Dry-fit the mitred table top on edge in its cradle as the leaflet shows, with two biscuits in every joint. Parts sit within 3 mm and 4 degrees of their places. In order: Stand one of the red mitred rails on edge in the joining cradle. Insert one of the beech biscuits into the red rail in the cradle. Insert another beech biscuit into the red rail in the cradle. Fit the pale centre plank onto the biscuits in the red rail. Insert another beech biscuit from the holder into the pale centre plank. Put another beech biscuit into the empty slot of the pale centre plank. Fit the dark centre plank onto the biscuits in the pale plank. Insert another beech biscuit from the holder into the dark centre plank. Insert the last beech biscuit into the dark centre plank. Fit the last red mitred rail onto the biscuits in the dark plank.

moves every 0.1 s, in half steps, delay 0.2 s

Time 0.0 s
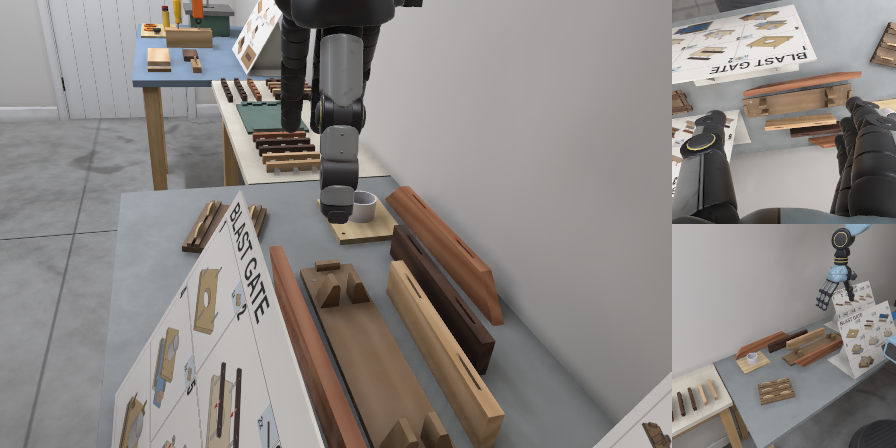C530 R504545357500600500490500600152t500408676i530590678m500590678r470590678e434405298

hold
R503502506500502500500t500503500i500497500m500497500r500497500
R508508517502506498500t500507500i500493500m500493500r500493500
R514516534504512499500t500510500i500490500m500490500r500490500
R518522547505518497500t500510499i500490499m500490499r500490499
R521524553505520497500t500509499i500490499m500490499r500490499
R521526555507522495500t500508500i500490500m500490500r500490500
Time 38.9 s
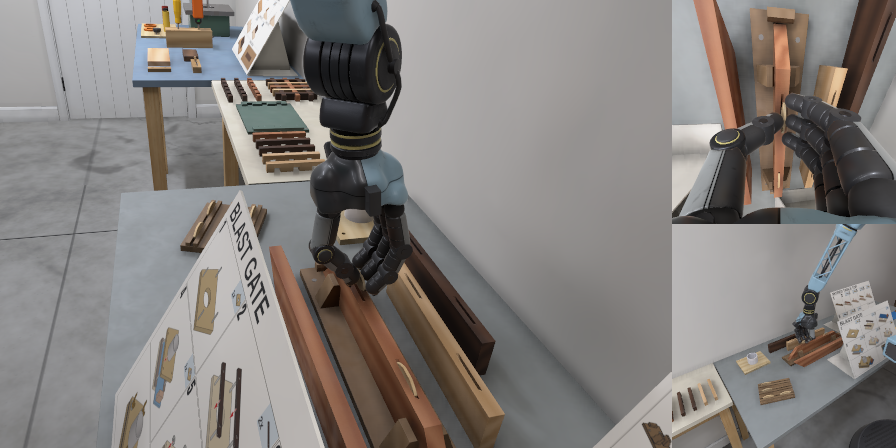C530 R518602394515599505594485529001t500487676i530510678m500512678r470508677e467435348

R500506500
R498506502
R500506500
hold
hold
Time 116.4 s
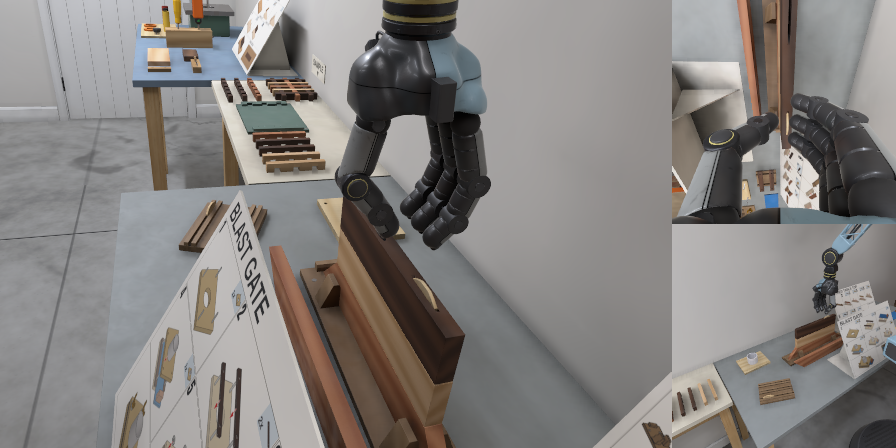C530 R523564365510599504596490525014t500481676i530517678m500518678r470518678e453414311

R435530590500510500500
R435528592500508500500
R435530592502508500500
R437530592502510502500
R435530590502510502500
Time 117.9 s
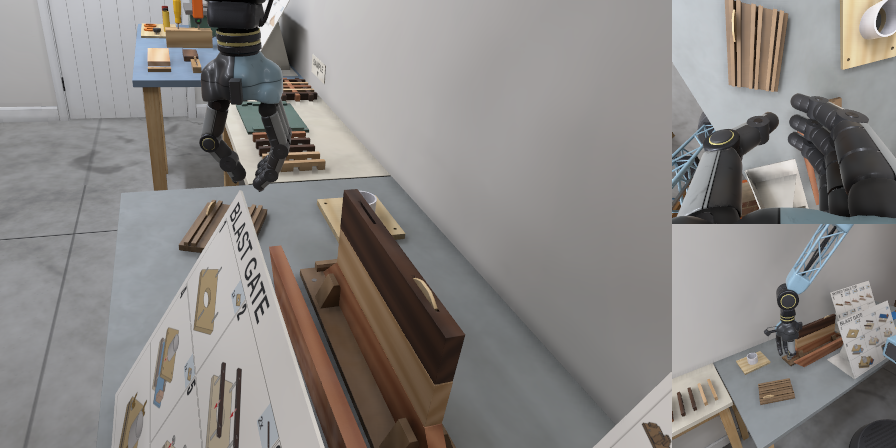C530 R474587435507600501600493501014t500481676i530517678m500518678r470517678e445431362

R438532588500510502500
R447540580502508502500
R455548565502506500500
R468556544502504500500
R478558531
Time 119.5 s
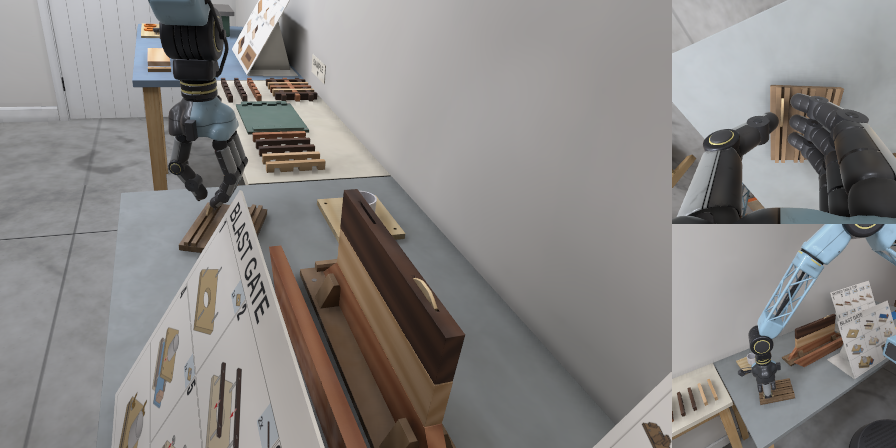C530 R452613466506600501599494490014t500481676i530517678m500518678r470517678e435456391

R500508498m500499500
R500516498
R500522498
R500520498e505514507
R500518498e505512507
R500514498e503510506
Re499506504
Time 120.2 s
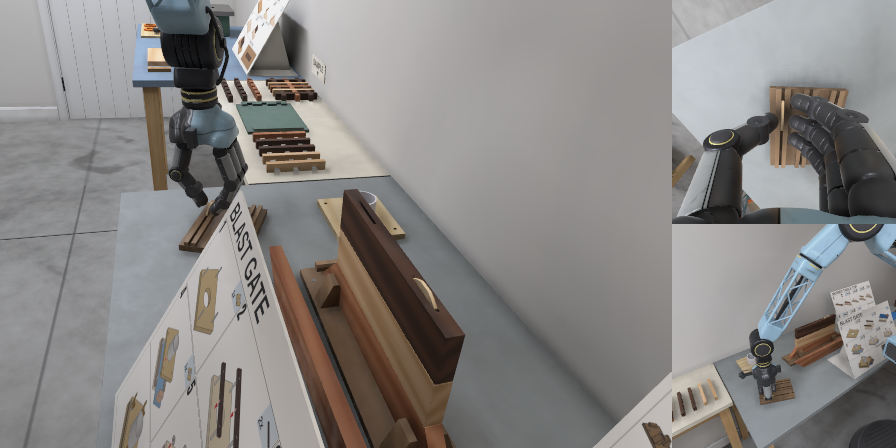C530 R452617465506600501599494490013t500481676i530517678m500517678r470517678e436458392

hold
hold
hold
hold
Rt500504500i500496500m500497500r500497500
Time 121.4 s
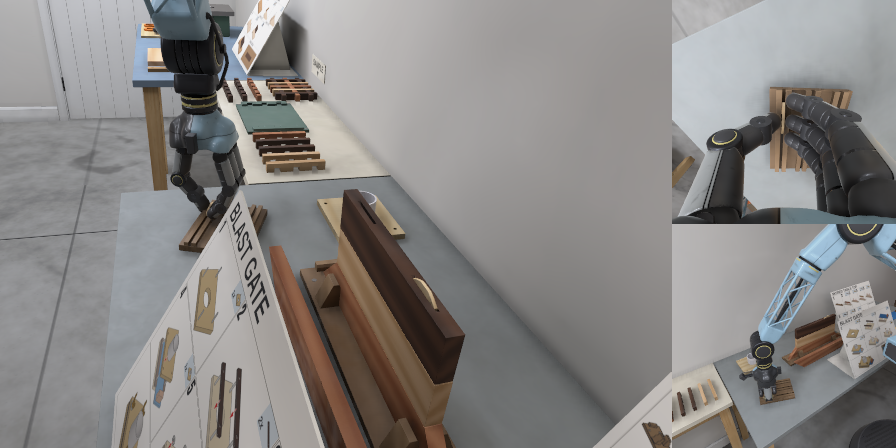C530 R453618465506600501599494490004t500484676i530511679m500511678r470511678e436459393

Ri500498499
Rt500503499i500498500m500501500r500500499
hold
hold
R500500500
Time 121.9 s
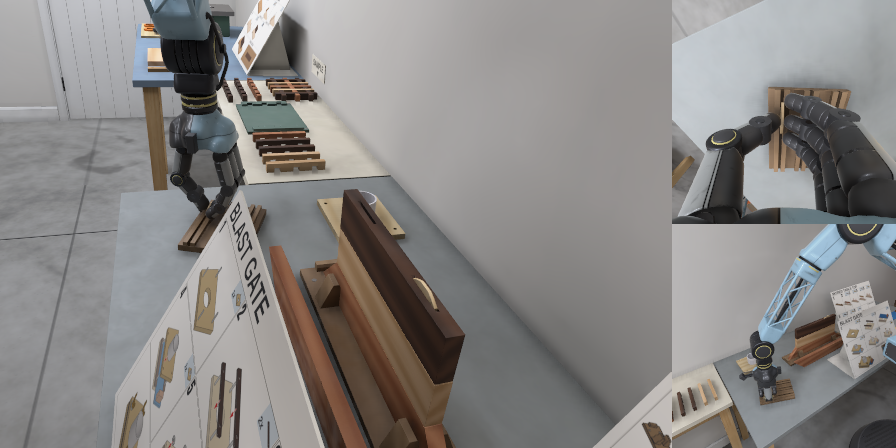C530 R452618465506600501599494490003t500484676i530509678m500510677r470509678e436459393

R500496500
R500494498
R500488498
R500480498
R502470498
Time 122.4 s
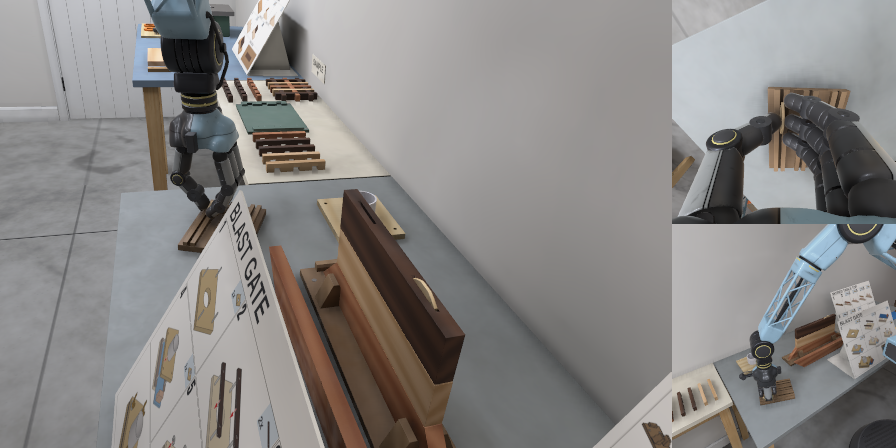C530 R452618465506600501599494490003t500485675i530508678m500511678r470509678e436459393

R505460497
R510448489500498500500
R517442480498496500500
R533440464498494498500
R550446446500492498500e530452445
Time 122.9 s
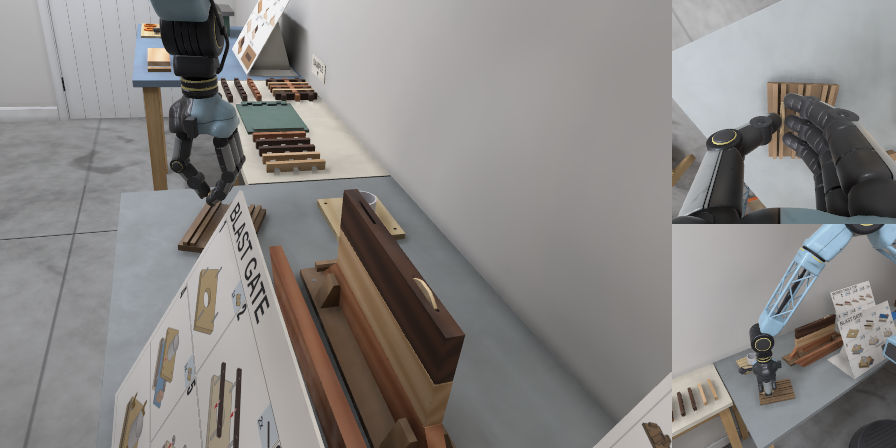C530 R453610464506600501599494491003t500485675i530508678m500511678r470509678e436453389

R562450434500490500500e539450437
R571452427500488500500e539452435
R569454427498488500500e535454436
R569454425498488500500e533458434
R571456423498488500500e530460431
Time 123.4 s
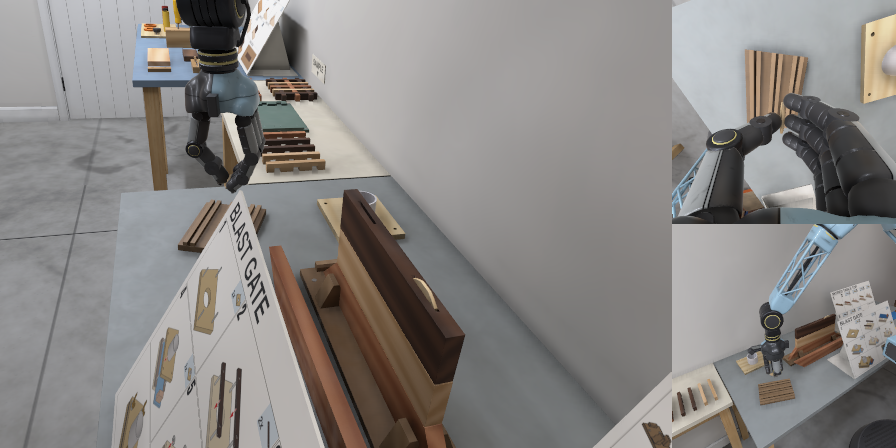C530 R466596451507600502600493498003t500485675i530508678m500511678r470509678e442441375

R571456425500488498500e528462431
R569454425500488498500
R571454425498488500500
R569454423498488500500
R571456425498488500500
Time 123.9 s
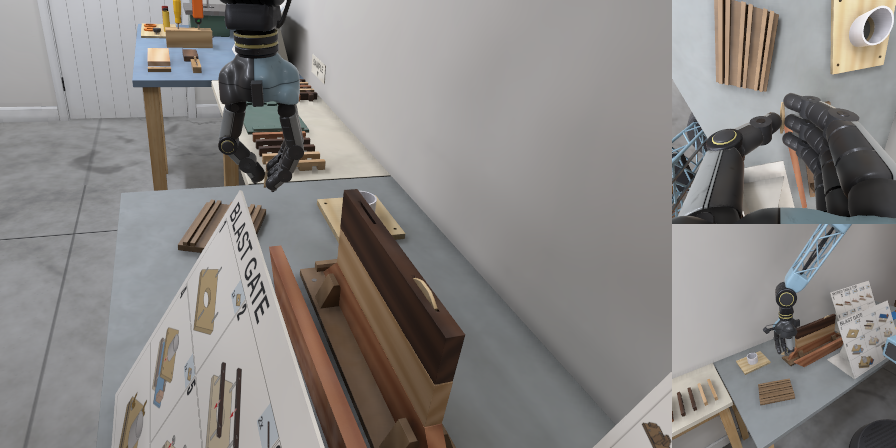C530 R485583430509600503599491510003t500485675i530508678m500511678r470509678e451429354

R569454425498488498500
R571456425500488498500
R569456427500488498500
R569456425498490500500
R562462432498490500500
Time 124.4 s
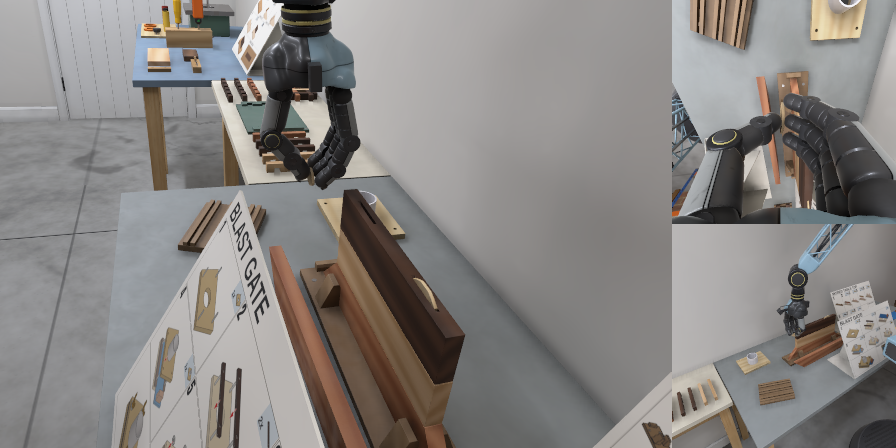C530 R501573413509600503597490520003t500485675i530508678m500511678r470509678e454423340

R556470441500490500500
R543492453500492500500
R531518468
R514534484498498500500
R505532495
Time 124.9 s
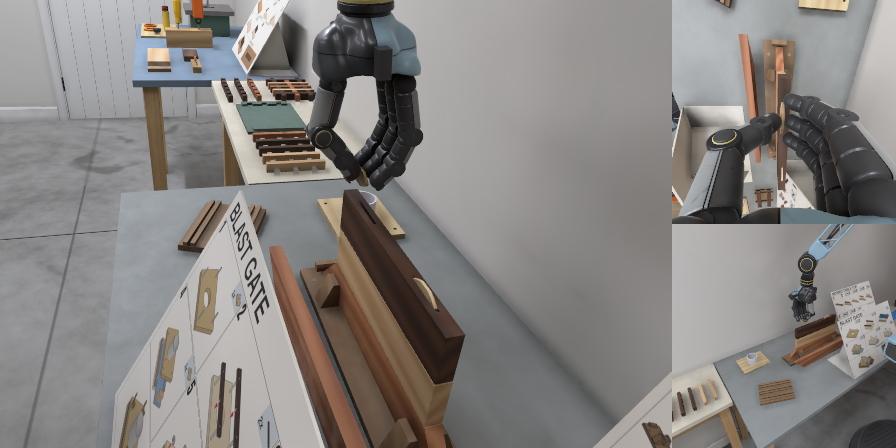C530 R517565396509599504595490528003t500485675i530508678m500511678r470509678e456419327

R500518498
R500506500
hold
hold
hold
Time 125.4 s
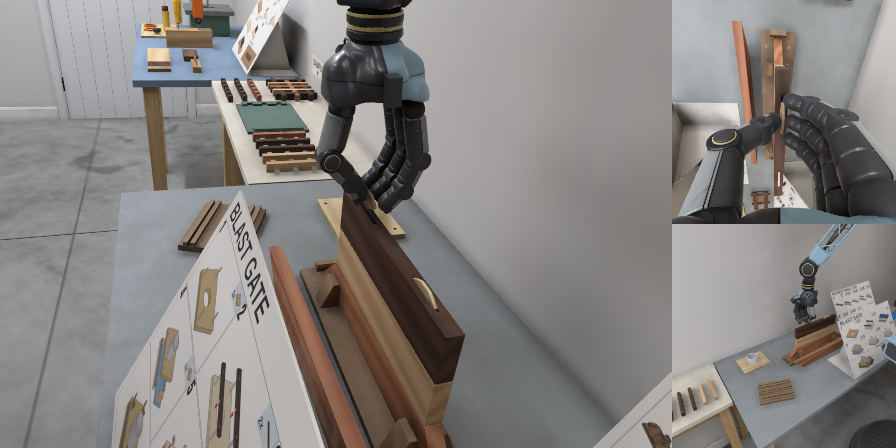C530 R519571394509599503595490529003t500485675i530508678m500511678r470509678e460421328

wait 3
R498506498503500490500
R496510497504500482500
R496510499504500486500
R498506502
R502508498
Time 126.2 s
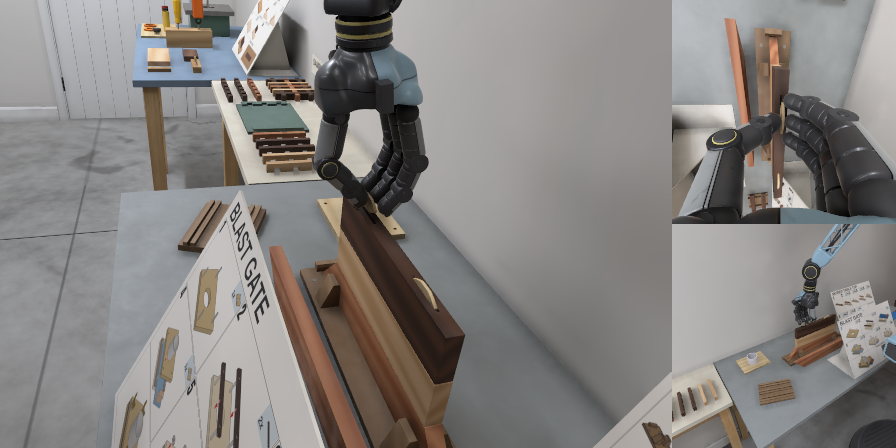C530 R518572394517598505594483529003t500485675i530508678m500511678r470509678e457420329

R500506500
R498506500
R500506500
hold
hold
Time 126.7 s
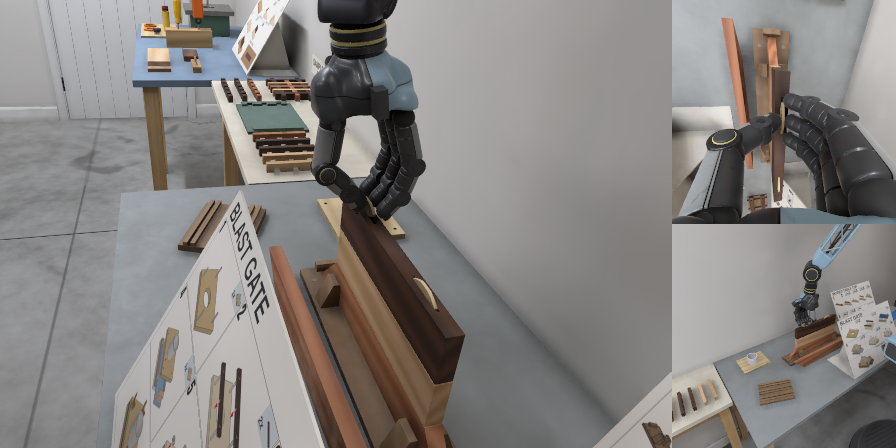C530 R518574394517598505594482529003t500485675i530508678m500511678r470509678e457421331

hold
hold
hold
R500502500
R500504500
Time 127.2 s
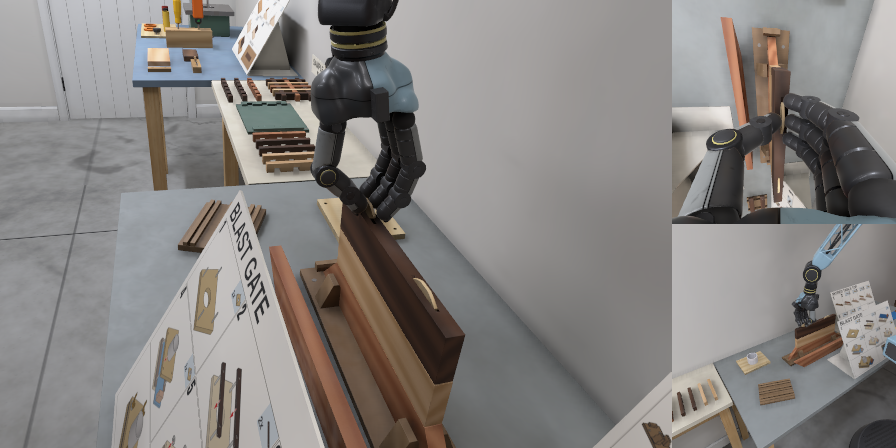C530 R518574394517598506594482529003t500485675i530508678m500511678r470509678e457421331

hold
hold
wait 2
R500498498
Rm500501500
Rt500499500i500501500r500501500
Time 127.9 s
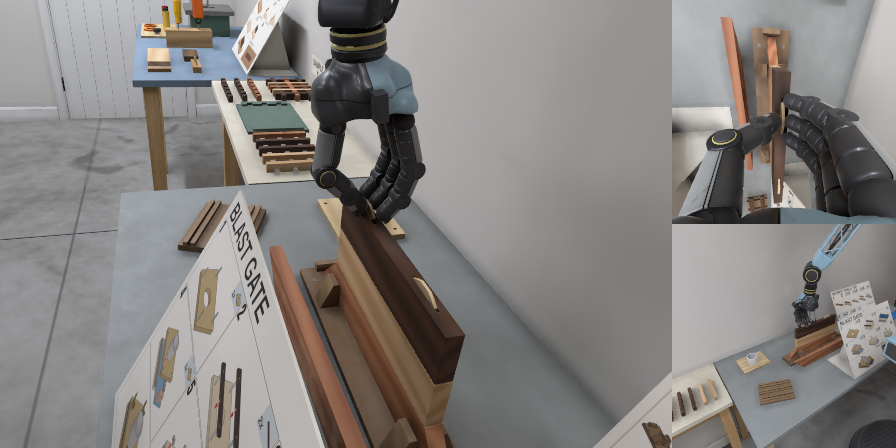C530 R518575394517598506594482529002t500485675i530508678m500511678r470509678e457421331

Rm500501500
Rt500498500i500502500m500501500r500502500
Rt500496500i500505500m500504500r500505500
Rt500495500i500509500m500506500r500507500
hold
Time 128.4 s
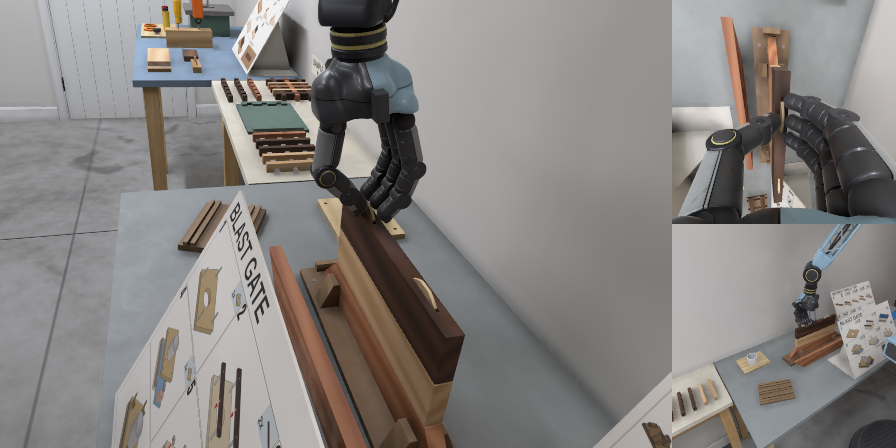C530 R518575394517598506594482529005t500484675i530509678m500512678r470510678e457421331

Rt500498501
hold
hold
R500488500i500501500m500501500r500502501
R498474500t500496500i500504500m500505500r500505501
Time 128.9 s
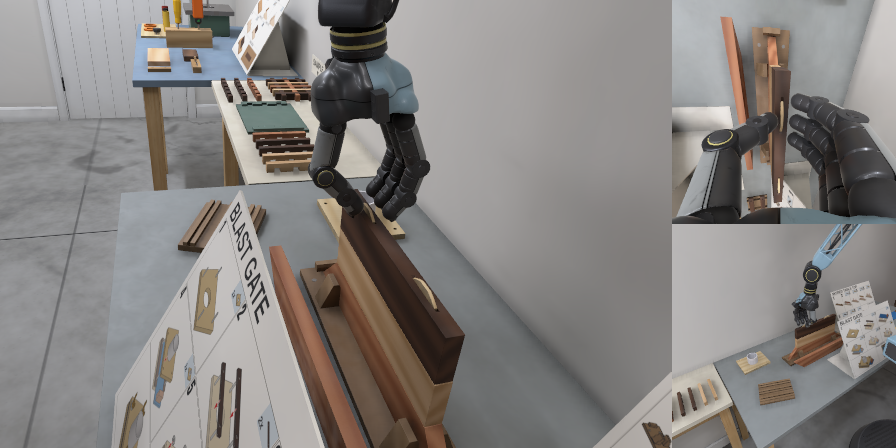C530 R518575394517598506594482529015t500480676i530518678m500517678r470517678e457421331

R492460497t500493500i500508500m500508500r500508500
R481460493r500507500
R462478485500498502500
R442506478499498506500
R433536473499498506500
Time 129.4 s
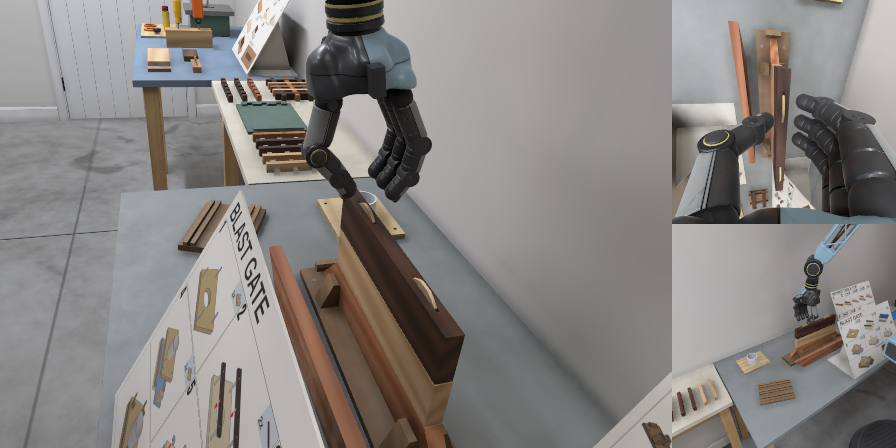C530 R514567393517598506594482529028t500474676i530525678m500525678r470525678e451416327

R435556475497498506500e503504506
R448566481
R465568487499500504500
R479566491
R487564494
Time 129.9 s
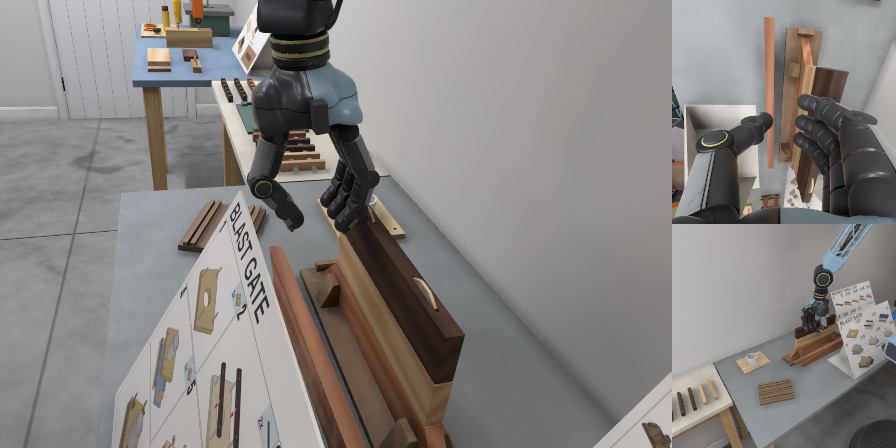C530 R501580387513599505594486531030t500473676i530526678m500525678r470525678e452418330

R492558497
R494554497
R496548497
R496544497
R498534500
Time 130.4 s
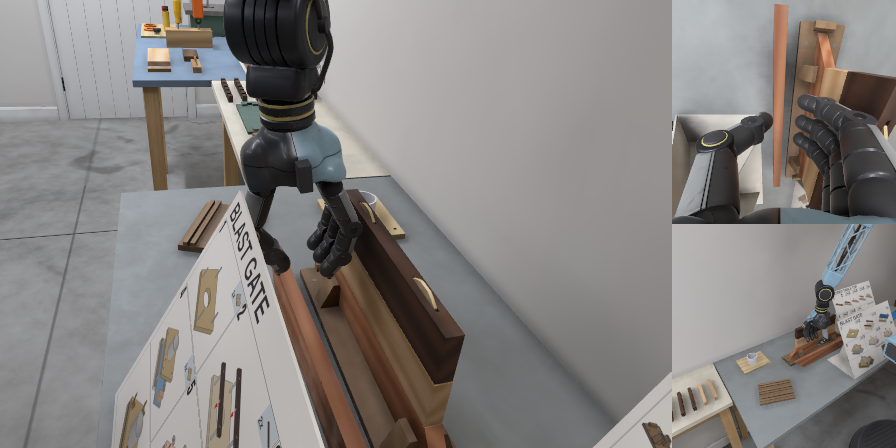C530 R498594386512599505594487531030t500473676i530526678m500525678r470525678e457423338

R500522498
R500510500
hold
R500500500
hold
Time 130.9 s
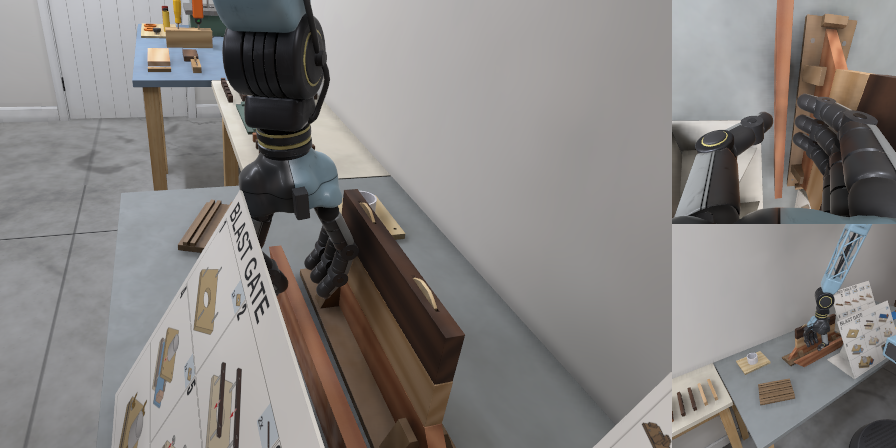C530 R498601386512599505594487531030t500473676i530526678m500525678r470525678e459428343

hold
R503508496
R505518493
R506526489
R506532487
R506536487
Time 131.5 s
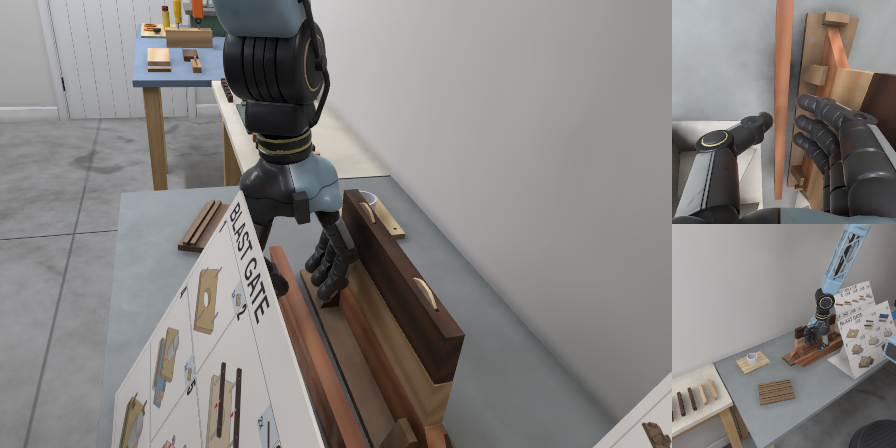C530 R499602386513599505594487531030t500473676i530526678m500525678r470525678e460429344

R506538487
R504538488
R502536488
R504528488
R503518492
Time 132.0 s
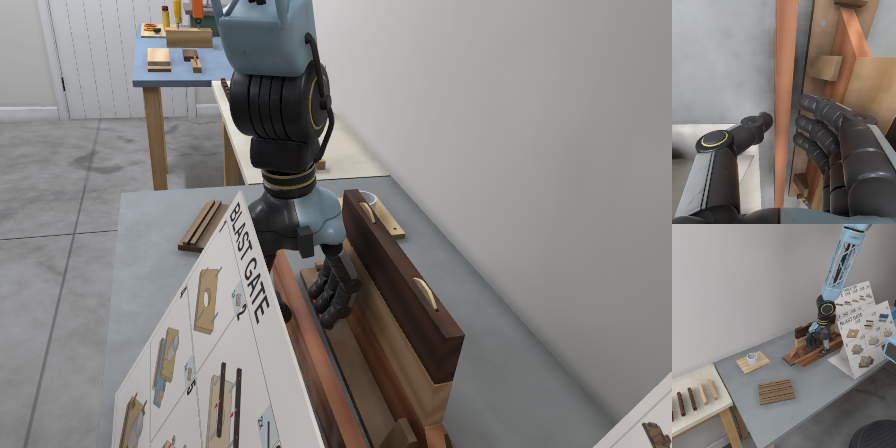C530 R500611383512599505594487531030t500473676i530526678m500525678r470525678e464434350

R501508496
hold
hold
hold
Rt500504500i500496500m500496500r500496500
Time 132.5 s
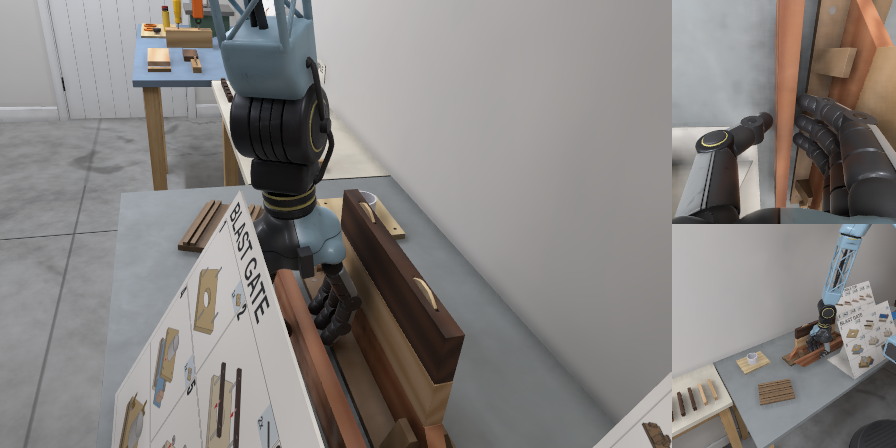C530 R500616381513599505594486531030t500473676i530526678m500525678r470525678e466437353

R500500500t500506500i500495500m500494500r500495500
Ri500495500r500495500
Rt500506500i500495500m500494500r500495500
Rt500503500i500495500m500494500r500495500
Rt500500499i500495500m500494500r500495500
Rt500502499i500499500m500498499r500499500
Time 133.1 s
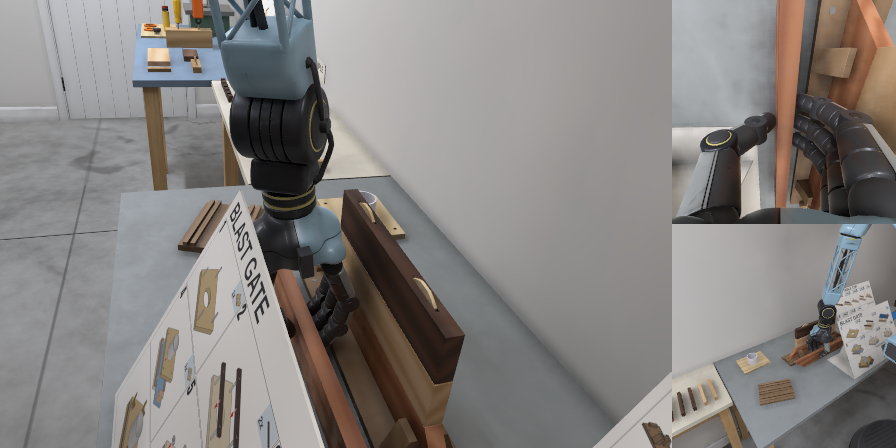C530 R500616381513599505594486531018t500478676i530520678m500519679r470520678e465437353

Rt500513495i500495498m500494497r500495498
Rt500524490i500491496m500490495r500490496
Rt500531485i500487494m500485494r500486494
R500494502t500529486r500486494
R497482508i500486495
R494468513
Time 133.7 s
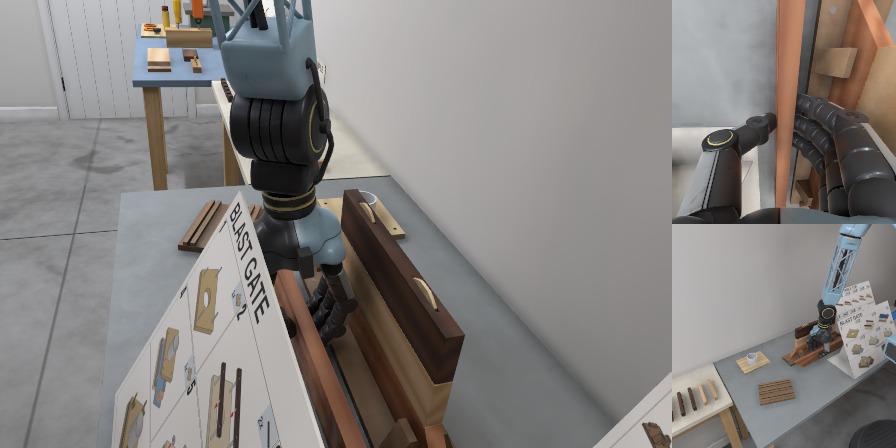C530 R500616381513599505594487531014t500480676i530517678m500517678r470518678e466438353

R491456519
R493444521
R493434521
R496424514
R499414508e472452438
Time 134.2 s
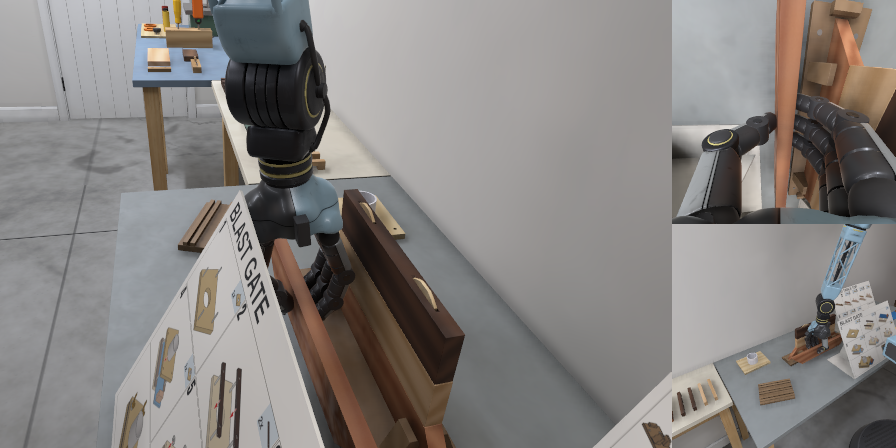C530 R499606385513599505594486531014t500480676i530517678m500517678r470518678e462432348

R502408502500498500500e471452431
R502406500e467454433
R502408500e462458438
R502408500e459462444
R504406501e455464447
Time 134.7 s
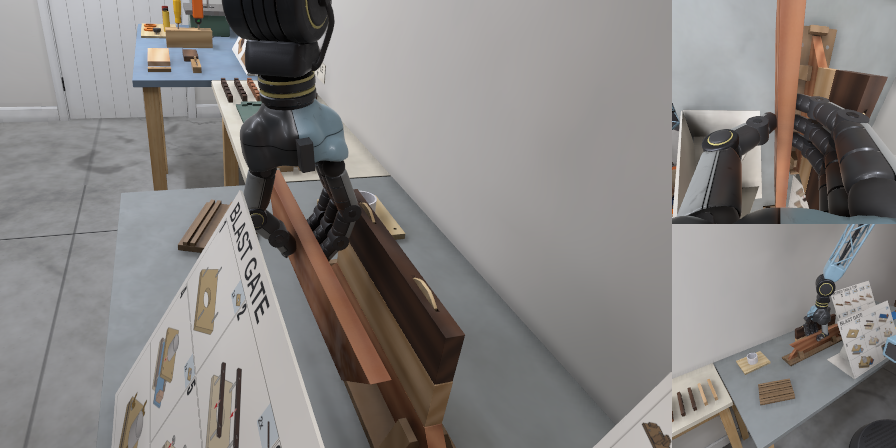C530 R499582387513599506594486531014t500480676i530517678m500517678r470518678e452418330

R504406501e454466451
R510412499
R525420497
R543442494498502502500
R562468492
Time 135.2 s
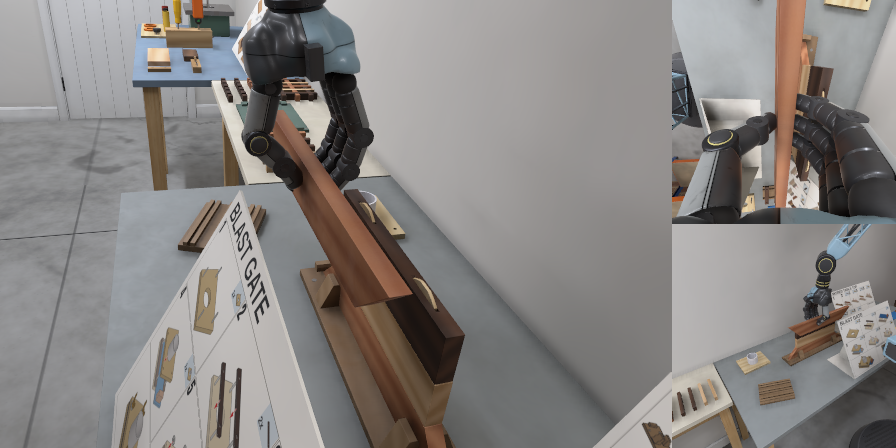C530 R500562387513599506594486531014t500480676i530517678m500517678r470518678e443411320

R572490490498502502500
R574502488498502502500
R564512489500502502500
R550524491
R533528494
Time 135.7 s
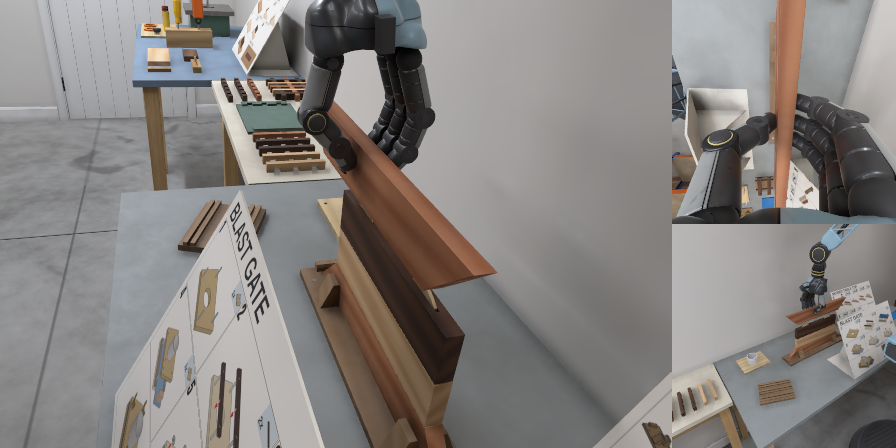C530 R516556384511599504595488530014t500480676i530517678m500517678r470518678e447412317

R514524498498500500500
R504514499
hold
R498500500
Rt500527487r500485494
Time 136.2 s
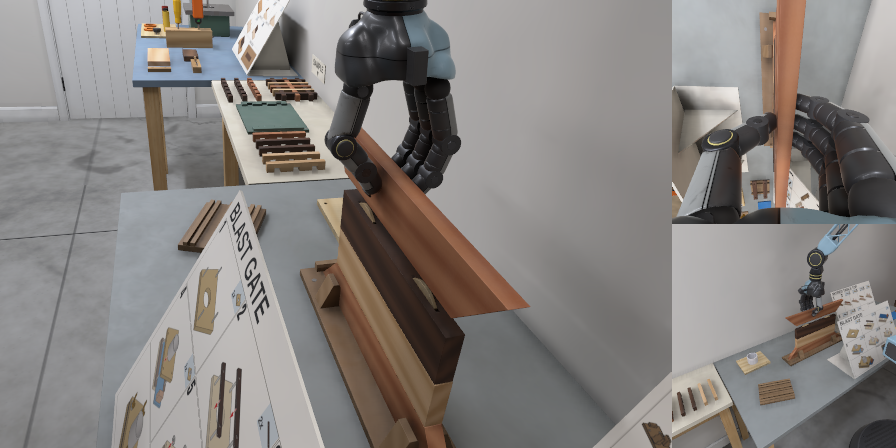C530 R522562383510599504595489530014t500480676i530517678m500517678r470518678e455416319

hold
hold
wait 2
R498502498499500496500
R498508498499502494500
R498510500
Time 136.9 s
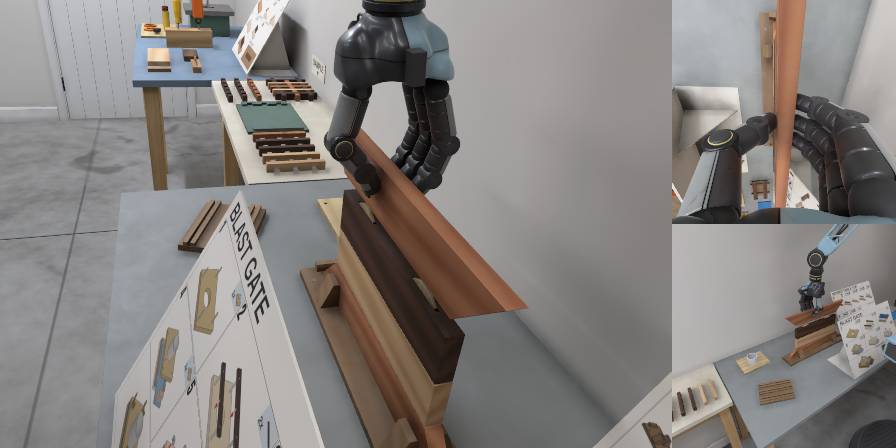C530 R522562384510599504595489529014t500480676i530517678m500517678r470518678e455416319

R500510498498500498500
R500508498
R498506498
R498506500
R500506500
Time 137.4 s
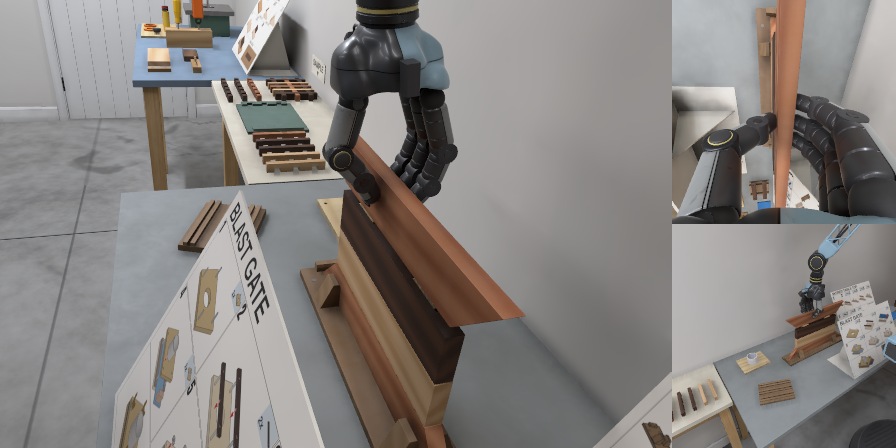C530 R522565383513599504595486529014t500480676i530517678m500517678r470518678e455416321

R500506500
R500506500
R500508498
R500508498
hold
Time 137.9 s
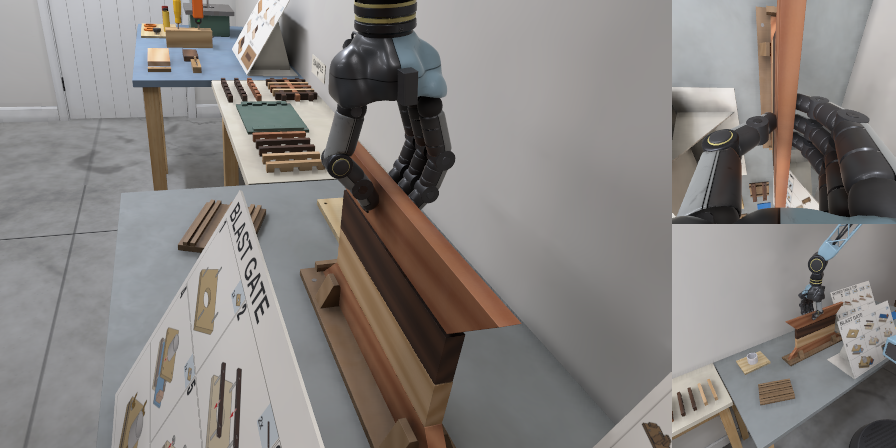C530 R522567383513599504595486529014t500480676i530517678m500517678r470518678e456417322

hold
R500502500
hold
hold
hold
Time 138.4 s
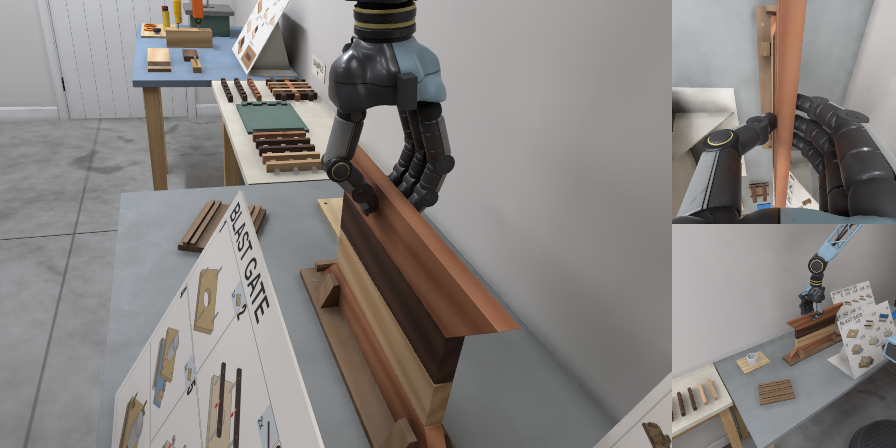C530 R522568383513599504595486529014t500480676i530517678m500517678r470518678e456417322

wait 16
Rt500527488m500484494r500484493
hold
hold
hold
hold
hold
hold
hold
hold
hold
hold
hold
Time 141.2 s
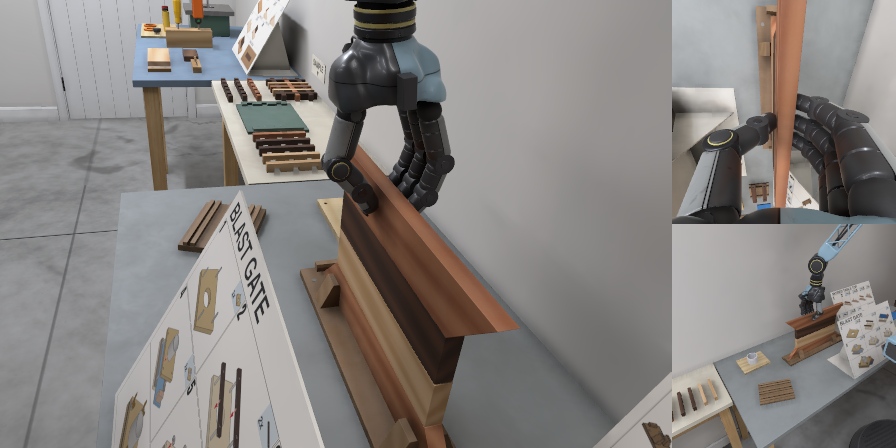C530 R522568383513599504595486529014t500480676i530517678m500517678r470517678e456417322

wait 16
R500500500t500521491i500489496m500487495r500487495
Rt500508497i500496498m500495498r500495498
Rt500499500i500501500m500501500r500501500
hold
Rm500501500r500501500
Rt500499500i500501500
Rt500498500i500503500m500502500r500502500
Rt500495500i500505500m500506500r500505500
Rt500495500m500505500r500504500
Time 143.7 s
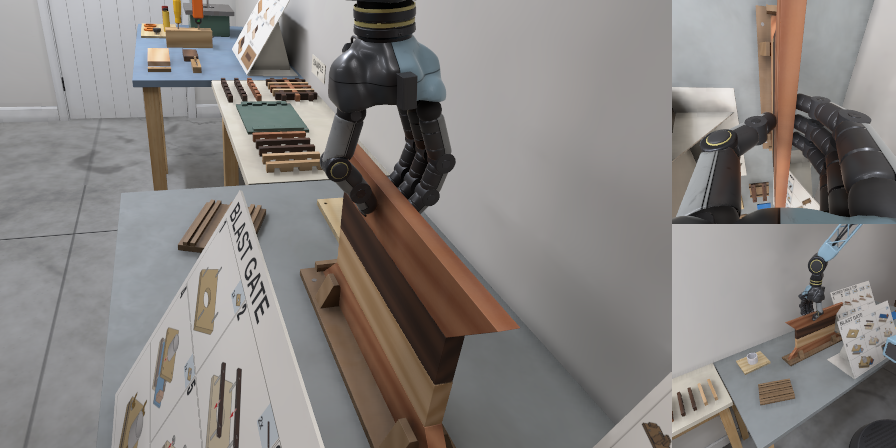C530 R522568383513599503595486529018t500478676i530519678m500519678r470520678e456417322

Rt500499500i500501500m500501500r500501500
R500490500t500498500i500502500m500502500r500502500
R500478500t500495500i500505500m500505500r500505500
R500458500t500492500i500509500m500509500r500509500
R500444498t500489500i500511500m500511500r500511500
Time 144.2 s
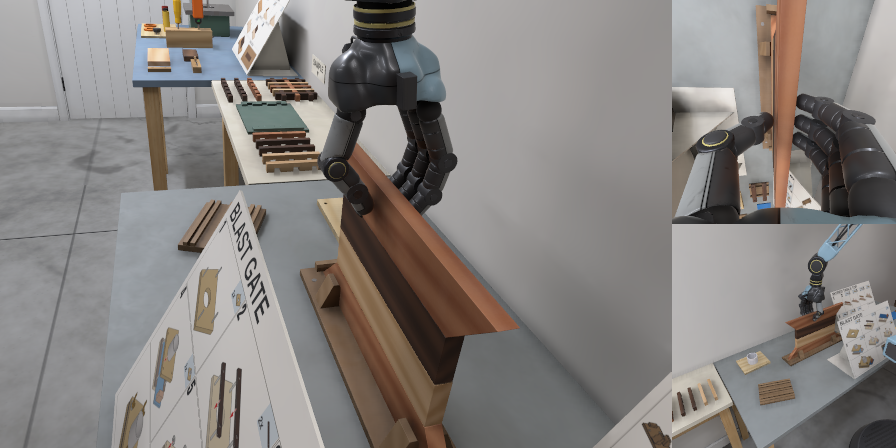C530 R522568383513599503595486529026t500474676i530523678m500524678r470523678e456417322

R495432495t500488500i500512500m500511500r500512500
R487430490t500490500i500510500m500509500r500510500
R468436480i500506500
R444448464
R426462452
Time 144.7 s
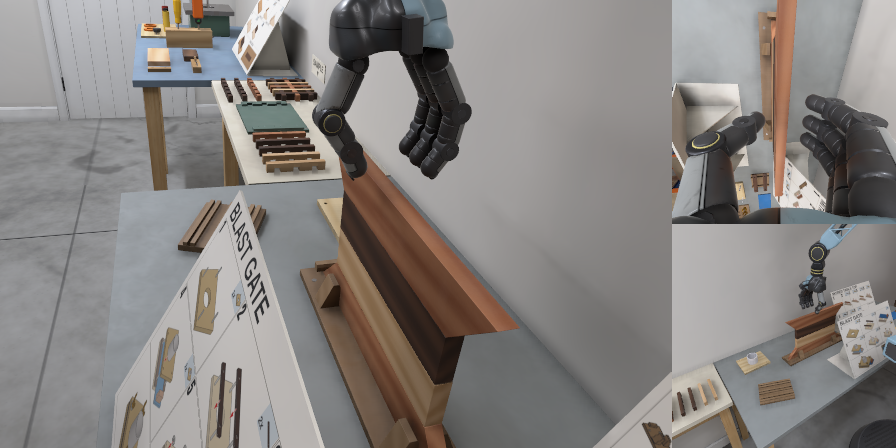C530 R520552382514599504595486529056t500460676i530539678m500539679r470539678e444410315

R419472445
R426484450
R437490457
R455492472
R472494482
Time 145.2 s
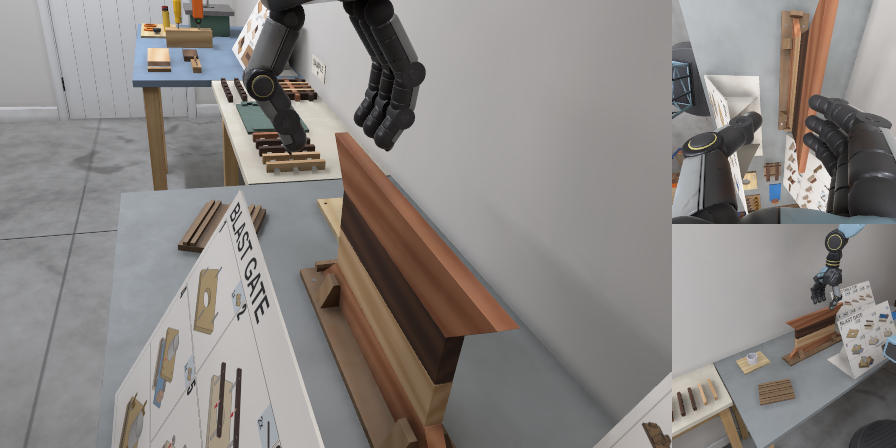C530 R504544371514599504595485529059t500458676i530540678m500540678r470541678e427404307

R487496490
hold
hold
hold
hold
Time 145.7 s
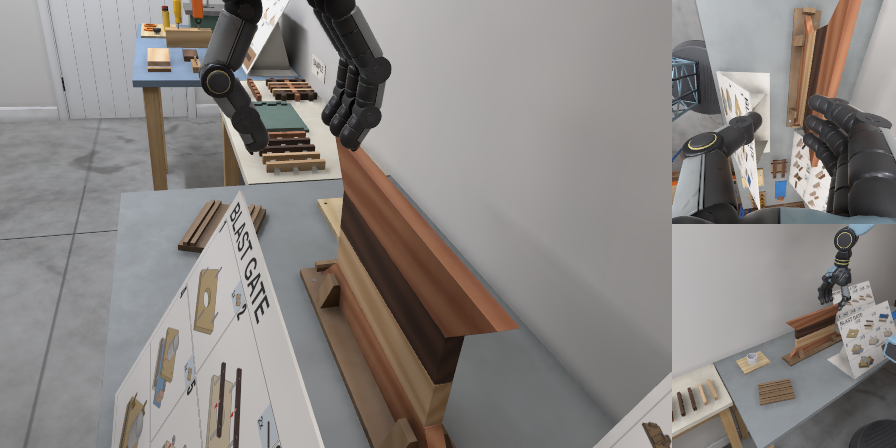C530 R497543367514599503595486529059t500458676i530540678m500540678r470541678e420402304

hold
hold
hold
hold
hold
